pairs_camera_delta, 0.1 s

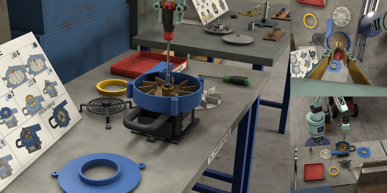R 68 -221 1162, -2 93 38, 87 20 -45, 31. Base. Camera 603, 0 -92 -40

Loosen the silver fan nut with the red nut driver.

position x=+0 y=+3 z=+1 rotation rx=+0.5 ry=-3.9 rz=-1.1 grip=-31 | base forward=+0 left=+0 turn_left=+0.0
